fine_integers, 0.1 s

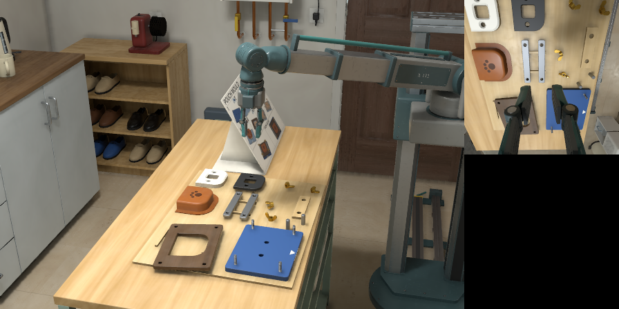R 518 -594 258, 0 -1 -100, 0 100 -1, 28. Base. Camera 2163 -218 996, -87 -23 -43, -25 97 -2
51760,-59376,25824,-17,-31380,80,2801,0,0,0

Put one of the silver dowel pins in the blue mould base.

56377,-53592,24424,-6,-31413,4,2801,-22,10,-1
